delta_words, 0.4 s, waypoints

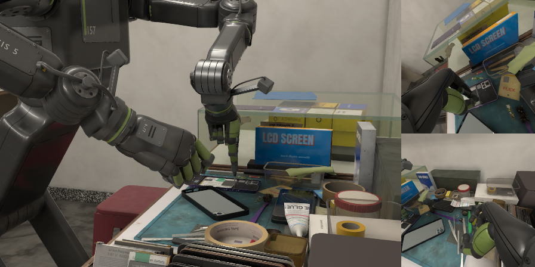R -31 213 699, 20 76 61, 95 0 -30, 16, tips 17 25 107, 17 69 108, 6 44 74, -10 40 66, -21 39 59. L 72 264 984, 8 100 2, -17 3 -98, 1, tips 17 -34 124, 16 -56 126, 6 -45 62, -10 -44 55, -20 -38 54. Base. Camera 349, 0 21 98, 100 1 0

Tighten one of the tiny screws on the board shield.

R right 0 open 1t500499500i500501500m500500499l500500500 L right 1 down 3 away 1 cw 19 close 1t501482494i504519492m500500500r500500500l501500500 B500500500
